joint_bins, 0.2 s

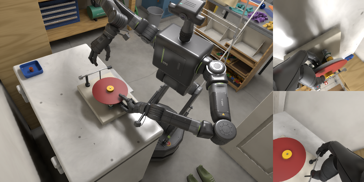R joints 150 57 -113 124 -90 84 -106, 422 -236 1091, 0 -1 -100, 98 -19 0, 50, tips 15 14 125, 24 79 125, 6 79 125, -10 40 66, -22 39 59. L joints 81 41 -86 110 111 -29 142, 444 -67 954, 5 -98 19, 0 19 98, 30, tips 15 -24 124, 24 -69 125, 6 -69 125, -10 -40 64, -21 -39 58. Torso joints 224. Base. Camera 914 362 1756, -54 -38 -75, -67 74 10

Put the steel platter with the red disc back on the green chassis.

134 132 137 127 138 138 124 134 128 128 128 128 128 128 128 128 128 128 128 128 128 128 128 125 143 134 134 135 118 118 81 128 128 128 128 128 128 128 128 128 128 128 129 128 128 129 128 128 128 128
